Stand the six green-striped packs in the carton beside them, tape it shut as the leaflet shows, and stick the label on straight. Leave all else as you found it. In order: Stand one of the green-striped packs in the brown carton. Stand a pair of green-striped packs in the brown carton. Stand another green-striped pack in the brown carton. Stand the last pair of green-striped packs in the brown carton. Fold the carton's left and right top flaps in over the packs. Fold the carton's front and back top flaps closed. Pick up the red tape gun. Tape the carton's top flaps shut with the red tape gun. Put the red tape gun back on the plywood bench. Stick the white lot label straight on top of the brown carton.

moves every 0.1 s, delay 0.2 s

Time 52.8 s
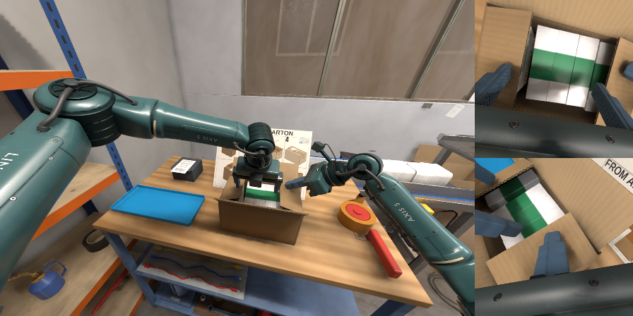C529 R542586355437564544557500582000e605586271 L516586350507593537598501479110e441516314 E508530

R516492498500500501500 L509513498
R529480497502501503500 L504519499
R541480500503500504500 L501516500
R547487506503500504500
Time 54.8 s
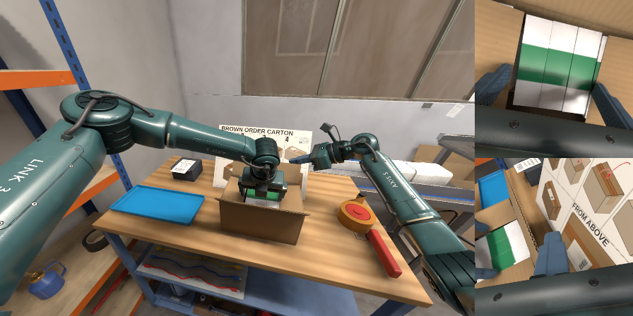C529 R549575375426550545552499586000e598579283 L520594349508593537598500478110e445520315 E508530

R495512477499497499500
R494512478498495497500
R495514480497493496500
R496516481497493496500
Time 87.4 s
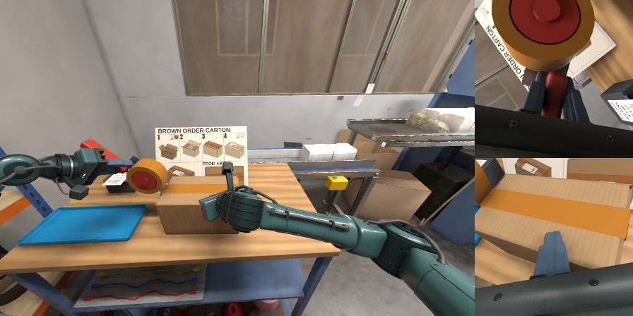C529 R481588344460556572587500549000e576574295 L414569359542548577425566500022e367553245 E508530

L507490500
L491493500500501498500
L479494500500500495500
L478494500501500496500
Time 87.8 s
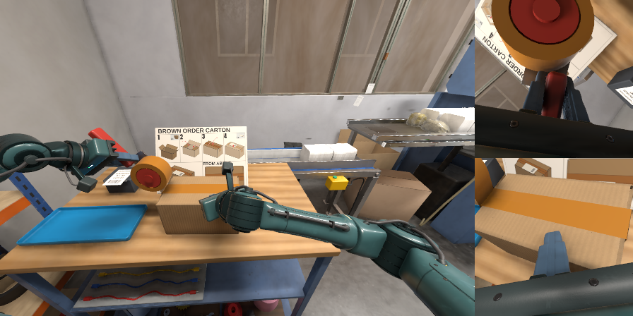C529 R481588344460556572587500549000e576574295 L418564358535554576416555500022e367549250 E508530

L486496501
hold
hold
hold
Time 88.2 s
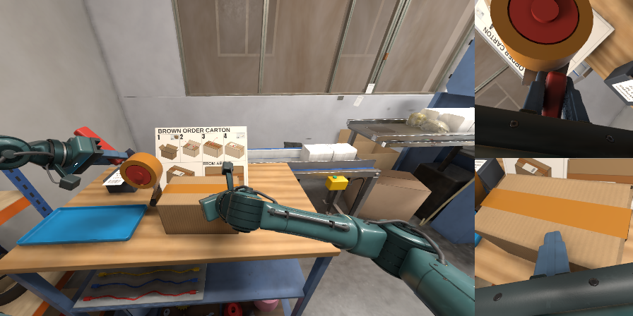C529 R481588344460556572587500549000e576574295 L411562359538552577418558501022e367551247 E508530

hold
L500499500
R502502498499500499500 L500487500
R503490495 L500465500500500500500
R513482492500500500500 L503449500500500501500
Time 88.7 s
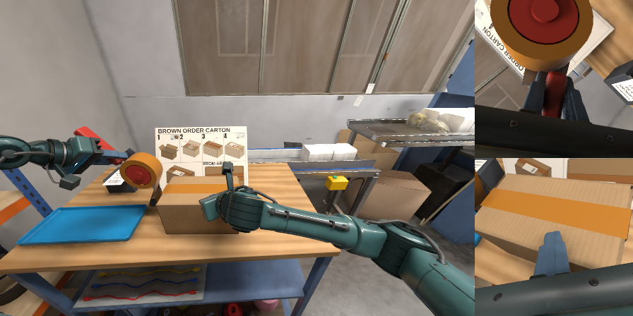C529 R481588344460556572587500549000e576574295 L411562359537552577418558500022e367551247 E508530

R529480490500499500500 L508444500500499503500
R543486489499498500500 L521452500500499505500
R549490490499497500500e548496479 L536464500500500507500
R550493492499496499500 L547475500501500509500
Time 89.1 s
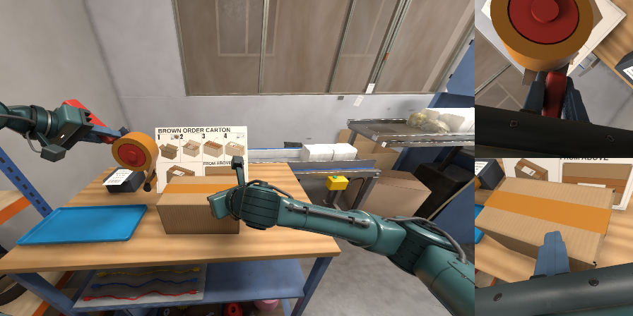C529 R490582340459557572587500550000e582571294 L413542359535554576416554500022e367546252 E508530

R549495496499495498500 L551479500501500509500
R549496499498494498500 L552482499500500509500e516462530
R549497502498493499500 L552482499500501510500
R538497502498494499500 L552481499500501510500
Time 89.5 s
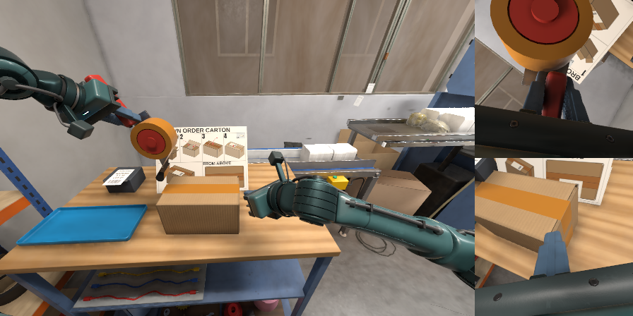C529 R510579337456558568584499555000e602568285 L432532359527558577409542500022e371533264 E508530

R519499501 L552481500500500509500
R504500501 L551483500500500509500e536458528
L552485500501501509500e540459525
L554488499501500509500
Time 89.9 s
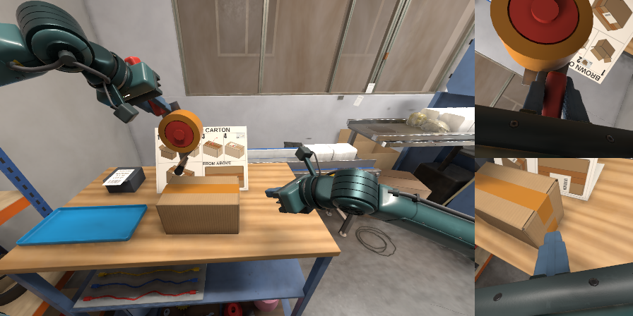C529 R523578338452560564580500560000e616563273 L454525359518562576404528500022e381516277 E508530

L554491499500500508500
L555494499500500508500
L554496499500501508500
L554497499501501508500e557477513
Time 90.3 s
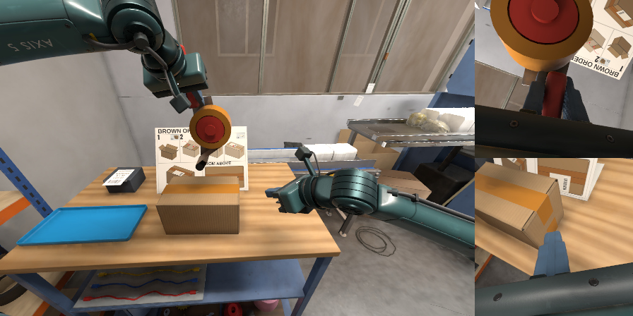C529 R523578338452560564580500560000e616563273 L476521359509564576401515500022e399500287 E508530

L554497499501500507500
L555496499501500507500
L555497499500500508500
L554497499500500508500
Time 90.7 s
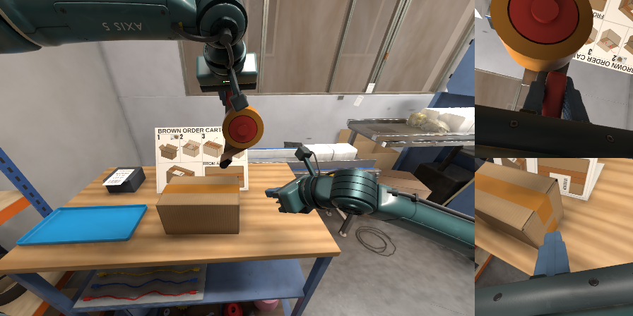C529 R523578338452560564580500560000e616563274 L499520359502564577400503500022e423491294 E508530

L554497499500501508500
L543497499500501506500
L522498499
L503498500501500500500
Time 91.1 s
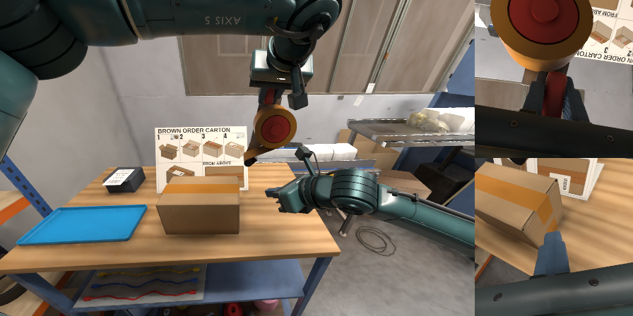C529 R523578338452560564580500560000e616563274 L522519358494565576400490500022e449489296 E508530

hold
L499499500
hold
hold
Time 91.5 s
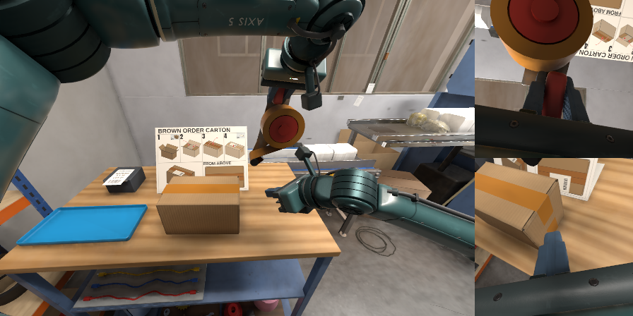C529 R523578338452560564580500560000e616563274 L525519358493564577401489500022e456490296 E508530

R501501499 L500499500
L501499500
hold
hold
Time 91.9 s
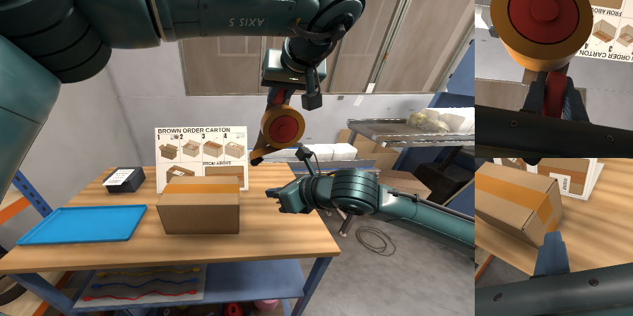C529 R523578338452560564580500560000e616563273 L525519359493564577401489500022e456490296 E508530

hold
B500499499
B501496488
B502489471
B502483456
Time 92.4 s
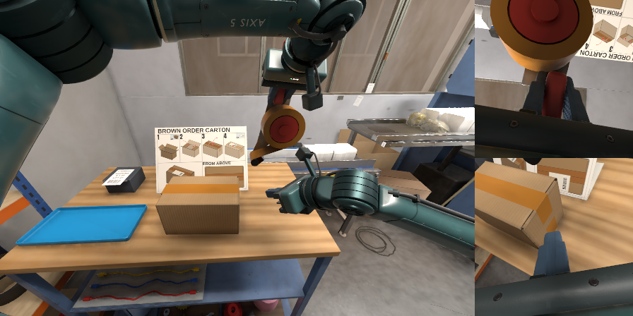C529 R523578338452560564580500560000e616563273 L525519359493564576401489500022e456490296 E508530

B503481453
B502485461
B501492479
L497498500500500500500
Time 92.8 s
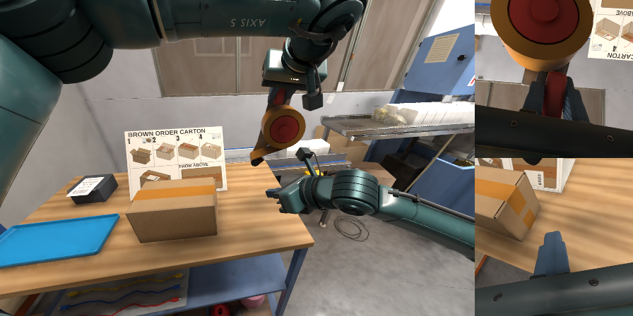C529 R523578338452560564580500560000e614563275 L525519359493564577401489500022e454490295 E508530

hold
L499499500
hold
hold
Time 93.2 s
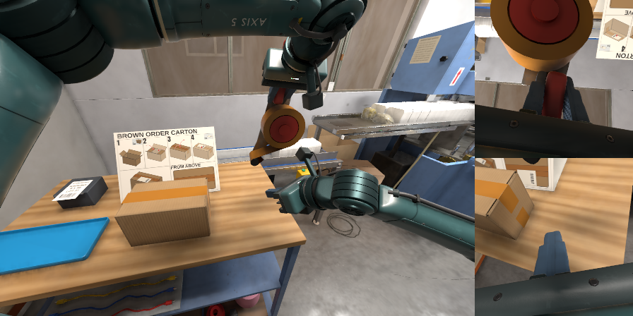C529 R523578338452560564580500560000e616563273 L525519359493564576401489500022e457490296 E508530

hold
R519501499500504500500 L501511501502490490500
R539503498501508500500 L502522503503480480500
R550504498501510501500 L504529504503476476500
R549504498501510501500 L503528504503476476500
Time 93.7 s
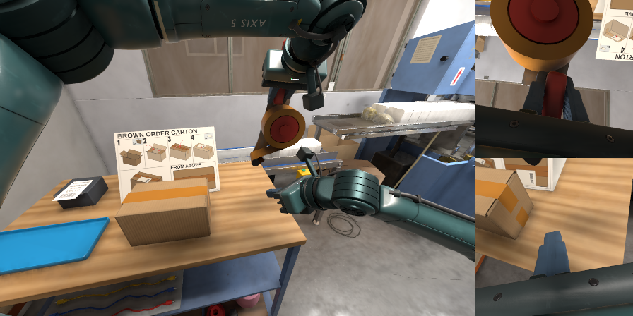C529 R526578338453560565581500559000e618563271 L525521359492564577400494495022e457490296 E508530

R548503498501510500500 L502529503503476476500
R548503499501510500500 L502529503504476476500
R549504498500510501500 L502529503504476476500
R549504498501510501500 L502529503504476476500
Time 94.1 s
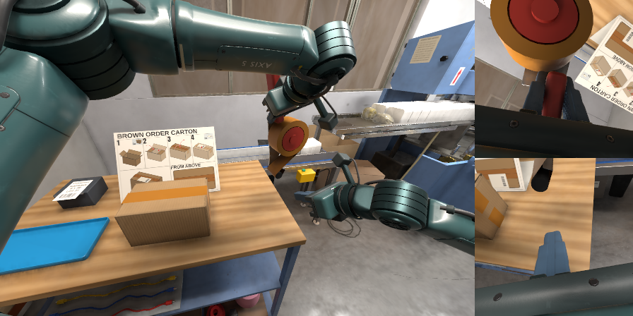C529 R547580337463559572589500546000e628560255 L526533361487563576412528462022e460495299 E508530

R548503498501510500500 L502529503503476475500
R545503498501509500500 L503529503503476475500
R529502499500506500500 L502530503504476475500
L503531503504476476500
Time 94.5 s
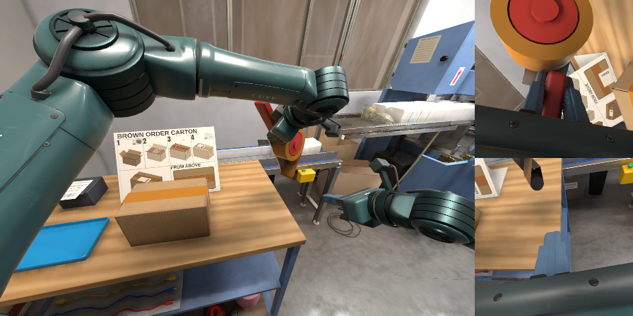C529 R567581336473558577594500533000e633554239 L527546362483564575445556439022e464501303 E508530

L502532503504476475500
L502532503504476475500
R500500499 L503532502504476475500
L503532502504476476500
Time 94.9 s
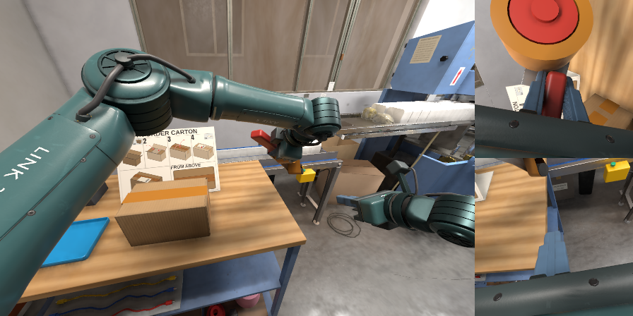C529 R575582336477557579596500528000e634552234 L528560364480567571491571431022e467508306 E508530

L503533502504476476500
L503533503505476475500
L503534503505476475500
L503535502504477476500
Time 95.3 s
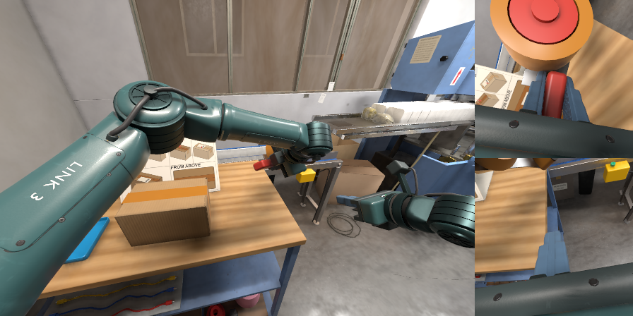C529 R575582336477558579596500528000e634552234 L529574365479571568540569440022e469517310 E508530

L503536502504477476500
L503537502505477476500
L502537502505477477500
L502535502504479479500
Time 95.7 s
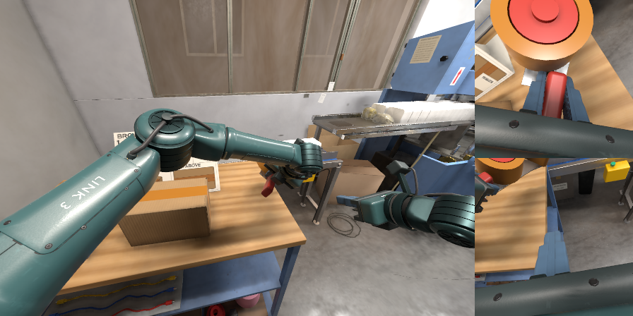C529 R575582336477558579596500528000e634552234 L530589366481574565578551464022e470528312 E508530

L502535502504481480500e503521502
L503536501504481481500
L502537501504482482500
L502536501503483483500
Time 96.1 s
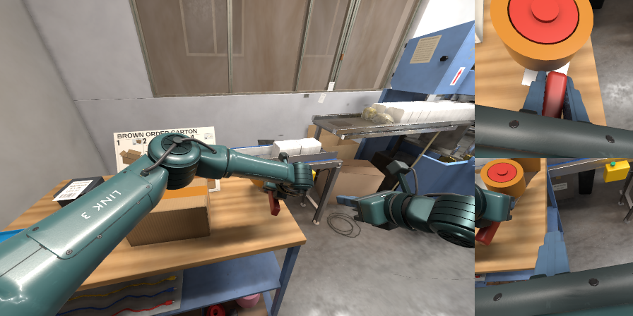C529 R575582336477558579596500528000e634552234 L531605367485576563597524494022e471538314 E508530

L500530501503489489500
L500524500502495495523
L500513500
hold
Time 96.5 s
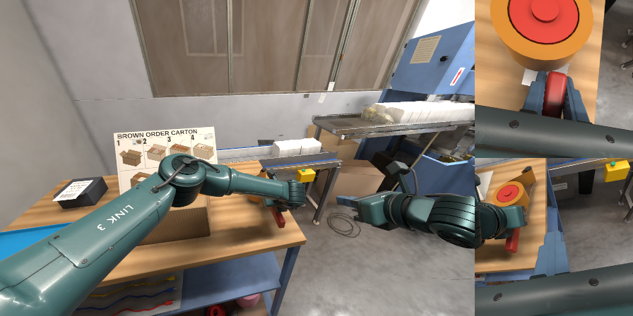C529 R575582336477558578596500528000e634552234 L532620367488577562598501518022e472549313 E508530

hold
hold
hold
hold
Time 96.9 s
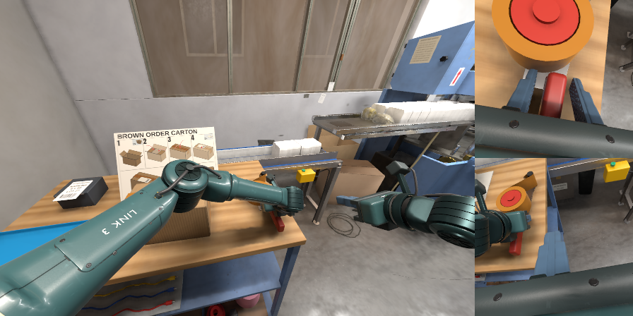C529 R575582336477558579596500528000e634552234 L532624367488577563598500519045e472551313 E508530

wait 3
R499499501 L499500500
hold
L499500500
hold
hold
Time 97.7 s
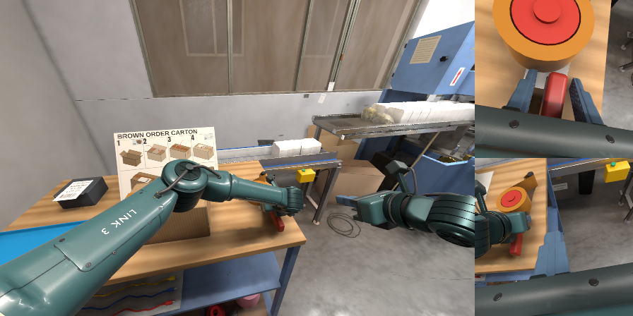C529 R574582336477558579596500528000e634552235 L532624367488577563598500519045e472551313 E508530

L500484498501500500505
L501468496
L501456496502500500500
L500453496502500501500
L500449498
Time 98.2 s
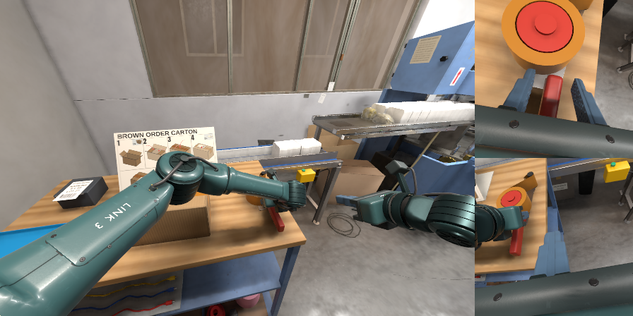C529 R574582336477557579596500528000e634552235 L532615366488576564598500519050e471547314 E508530

L500446500502500501500
L500444501
L500447501502499500500
L500467501
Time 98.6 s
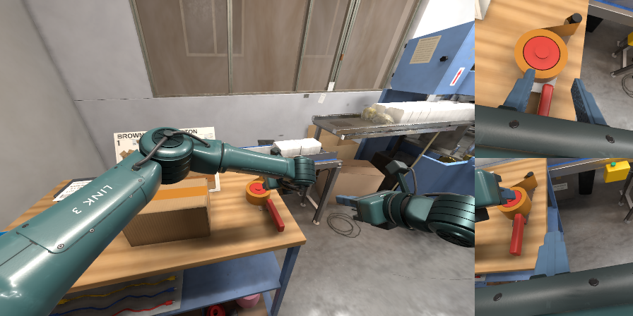C529 R574582336477557579596500528000e634552235 L532593366487574567598500518050e468535315 E508530

L500488501
hold
hold
B500500501
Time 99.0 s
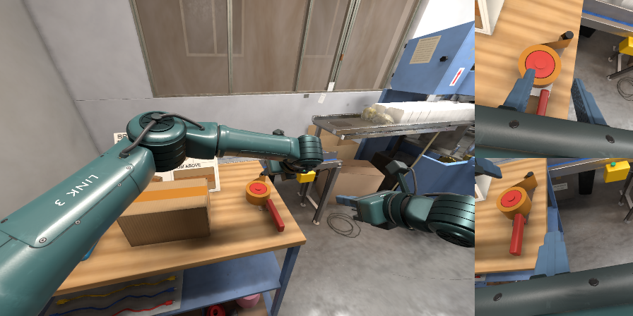C529 R574582336477558579596500528000e634552235 L532581366487573567598500519050e467527314 E508530

B499501510
B497502525
R499500500 B495503543
B493504556
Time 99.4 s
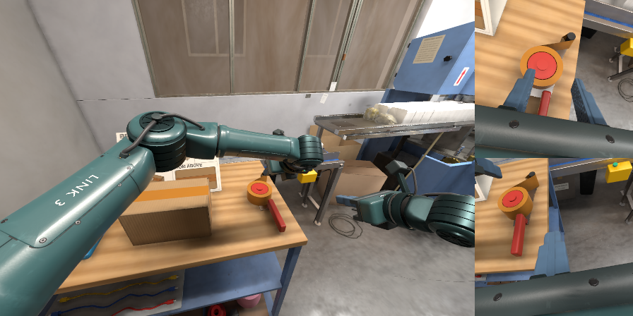C529 R574582336477557579596500528000e634552234 L532581366487573567598500519050e467527314 E508530

B492504565
B491505567
B492504564
B493504554
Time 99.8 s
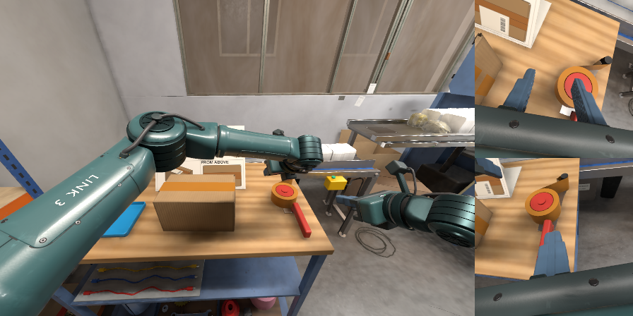C529 R574582336477558579596500528000e635552232 L532582366487573567598500519050e469527315 E508530

B495503540
B497502522
hold
hold
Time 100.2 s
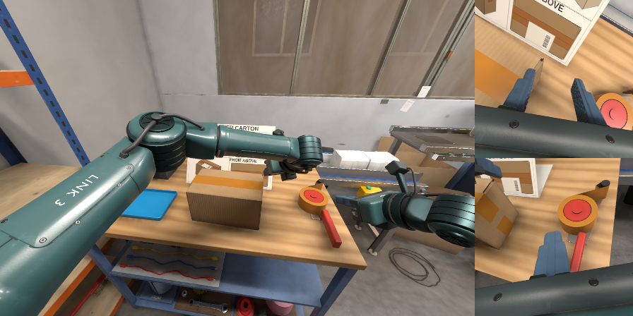C529 R574582336477558579596500528000e635552234 L532582366487573567598500519050e468527314 E508530

hold
hold
hold
hold
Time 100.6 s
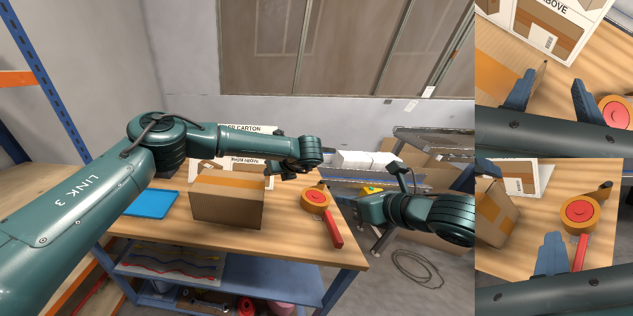C529 R574582336477558579596500528000e634552235 L532582366487573567598500519050e467527314 E508530

R501501499
hold
hold
hold
hold
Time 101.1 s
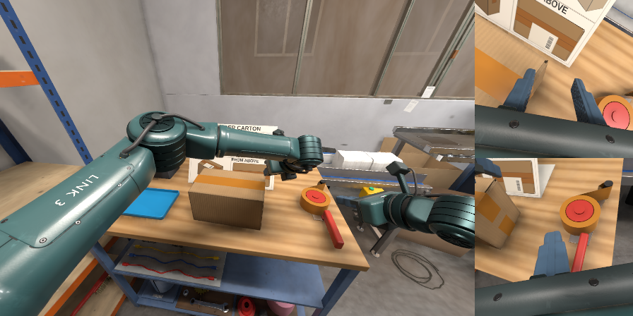C529 R574582336477558579596500528000e634552234 L532582366487573567598500519050e467527314 E508530

L498500501499499498500
L495501503497498496500
L491501506494497493500e484508506
L487501509492496490500e478512508
L481501513491495487500e470515509
L476500516491493485500e465517508
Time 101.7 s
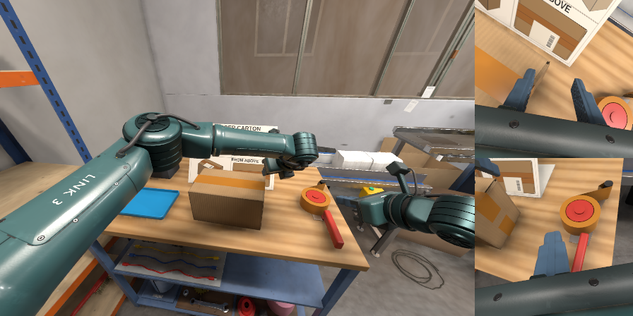C529 R574582336477557579596500528000e634552234 L530582367489576564597495522050e463529315 E508530

L469498520490491483500e461522507
L460496524490490481500e456522505
L449494528491488479500e448524501
Re500500500 L439493530493486479500e446526496
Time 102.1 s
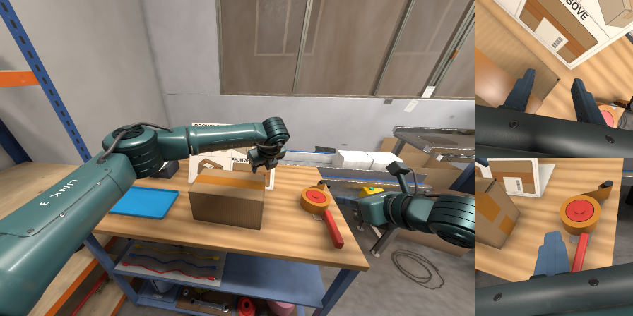C529 R574582336477557579596500528000e634552234 L521581374501585552592479533050e449536318 E508530

L429492531495485479500e444525491
L418491531497484480500e444525486
L408488528499482481500e444524480
L400487523502481484500e445520475
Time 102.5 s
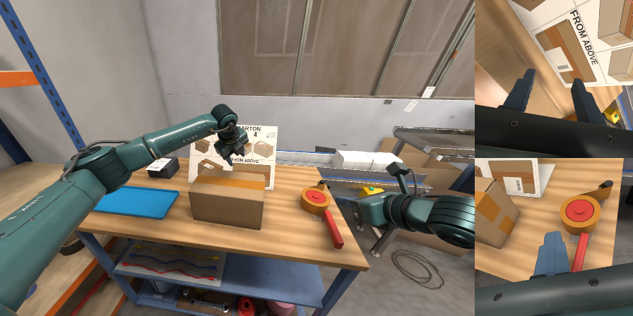C529 R575582336477558578596500528000e634552234 L496579386518588544574458553050e427546317 E508530

L396484516504481486500e447514471
L395482509505482489500e453512469
L398480502506482491500e458508468
L404479496507483494500e462503467
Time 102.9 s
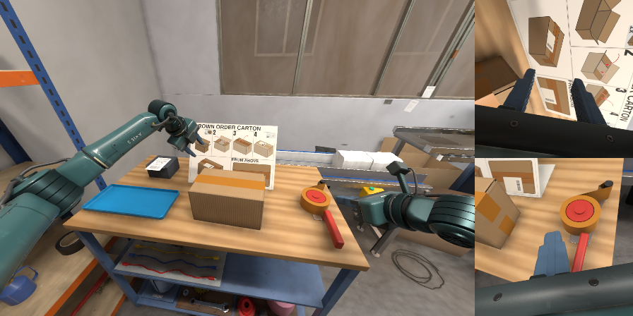C529 R574582336477558579596500528000e634552234 L455573396527581552545442568050e404554307 E508530

L413477491507485496500e468501469
L424477487507487497500e474500473
L437478487506489499500e479498475
L450481488505492500500e484496480
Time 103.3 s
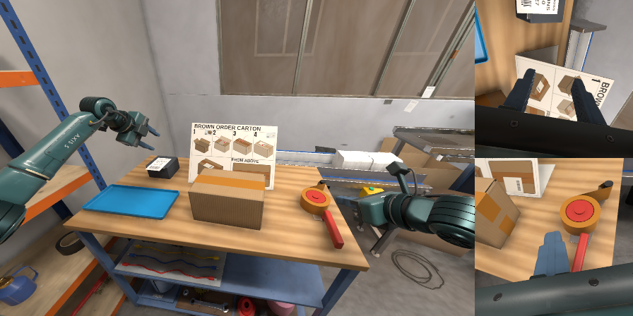C529 R575582336477557579596500528000e634552234 L414564395521573565521432570050e388557293 E508530

L465485490504494500500e489498485
L479492493502496500500
L491496497
hold
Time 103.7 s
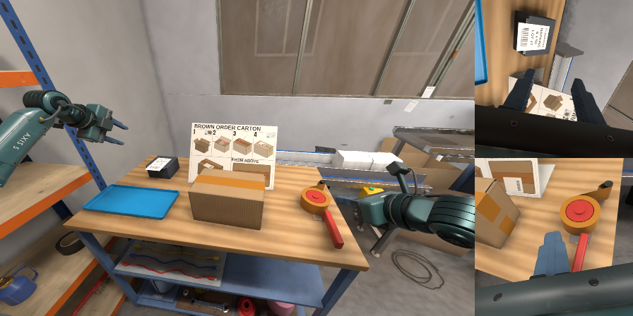C529 R575582336477557579596500528000e634552234 L392556390513567573511426566050e381556285 E508530

hold
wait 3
L501501501
hold
L501500500
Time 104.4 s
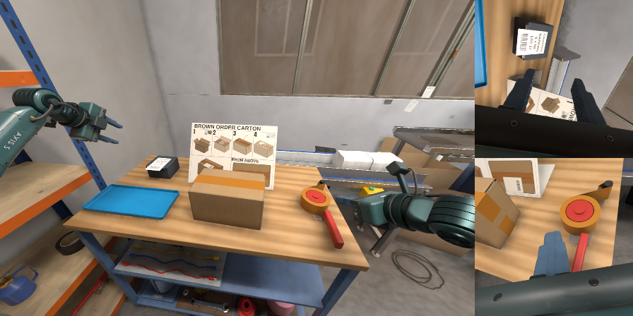C529 R574582336477558579596500528000e634552234 L390555389512567573510426566050e380555284 E508530

hold
hold
L503522508507500500490
L506543515513500499500
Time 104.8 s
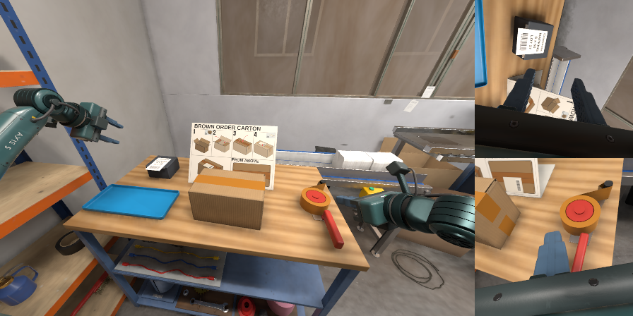C529 R574582336477558579596500528000e634552234 L390555389512567573510426566050e380555284 E508530

L508554518515500498500
L507551517516500497500
L509552517516501498500
L507551517515500498500
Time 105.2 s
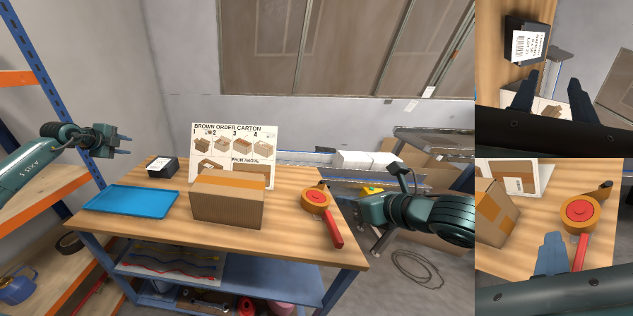C529 R575582336477558579596500528000e634552234 L393572395513553584509415553040e378562278 E508530

L506546517512500498500
L504541516508500499500
L503536517
L503533517
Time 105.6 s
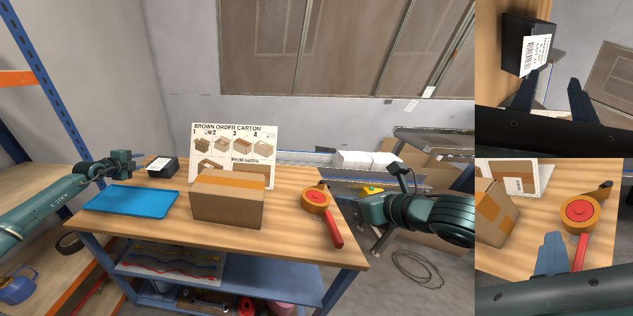C529 R575582336477558579596500528000e634552234 L396592402515536592506407535040e381574276 E508530

L503525517
L503517516
L502511516
L502507514500500500474
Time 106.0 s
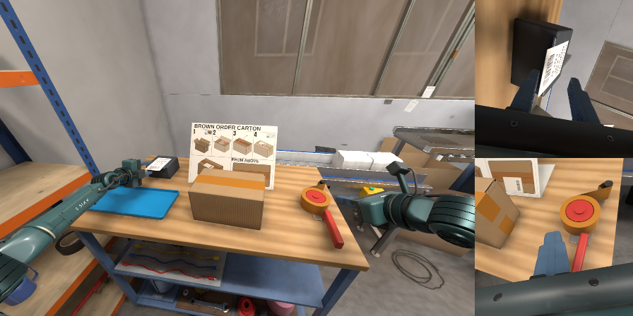C529 R575582336477558579596500528000e634552234 L397604409515534593506406534040e389580282 E508530

hold
L500499500
hold
hold
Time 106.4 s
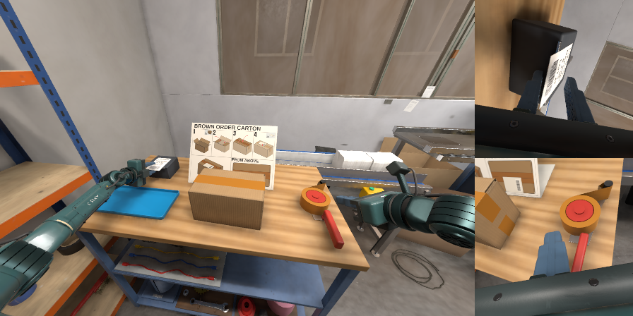C529 R574582336477558579596500528000e634552234 L398607414515534593506406534026e395581288 E508530

hold
L499500499500500500486
L499500499
hold
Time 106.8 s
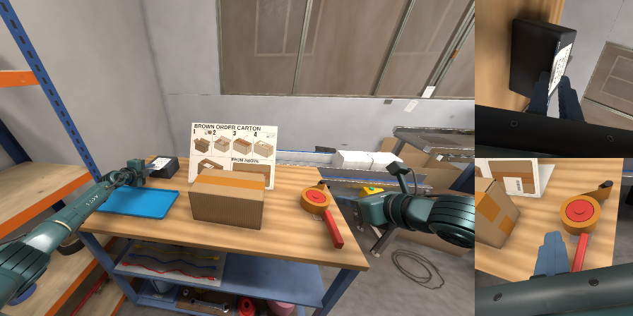C529 R574582336477558579596500528000e634552234 L398606413515534593506406534014e394581287 E508530

L500501500
hold
hold
hold
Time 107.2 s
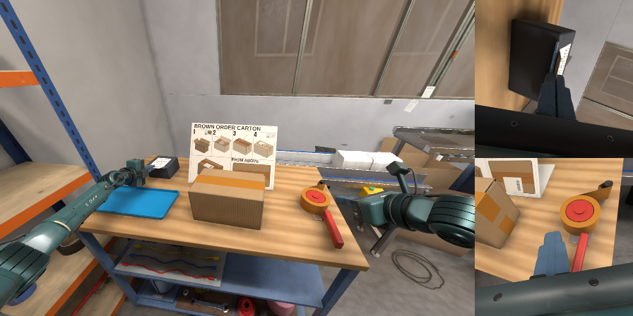C529 R574582336477557579596500528000e634552234 L398606413515534593506406533000e394581287 E508530

hold
L500493496499500500500
L499484493
L498474490
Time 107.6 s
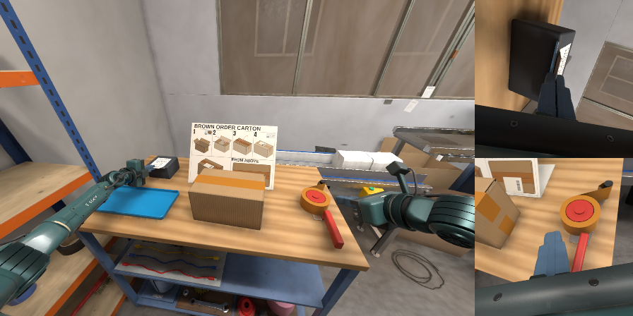C529 R574582336477558579596500528000e634552234 L398606413515533593506406533000e394581287 E508530

L499468491
L500463492
L500457492
R500500500 L499453492
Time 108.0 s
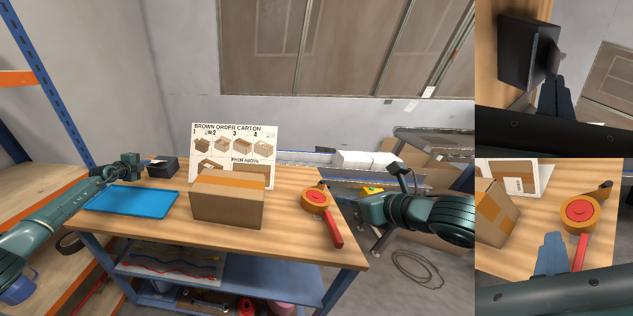C529 R575582336477558579596500528000e634552234 L397595409515534593506406534000e388577283 E508530

L503455491500502500500e488481495
L518462487501509499500
L533470481501517498500
L546482477501524498500
